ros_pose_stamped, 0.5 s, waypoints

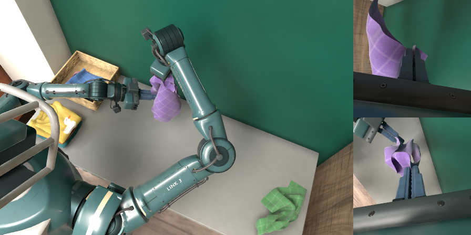R 501 -186 1188, 26 10 -96, 96 -17 24, 2. L 518 -134 999, 48 -82 -30, 86 50 0, 2. Base. Camera -15 -396 1911, 46 15 -88, 39 -92 5
right_pose: {position: {x: 0.5015, y: -0.1857, z: 1.1877}, orientation: {x: 0.754, y: 0.642, z: 0.130, w: 0.047}}
right_gripper: {position: 0.0020}
left_pose: {position: {x: 0.5175, y: -0.1343, z: 0.9993}, orientation: {x: 0.401, y: 0.701, z: -0.295, w: 0.511}}
left_gripper: {position: 0.0018}
base: {forward: 0.0000, left: 0.0000, turn_left: 0.000}

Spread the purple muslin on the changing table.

right_pose: {position: {x: 0.5015, y: -0.1857, z: 1.1878}, orientation: {x: 0.754, y: 0.642, z: 0.130, w: 0.047}}
right_gripper: {position: 0.0008}
left_pose: {position: {x: 0.5177, y: -0.1343, z: 0.9993}, orientation: {x: 0.401, y: 0.701, z: -0.295, w: 0.511}}
left_gripper: {position: 0.0000}
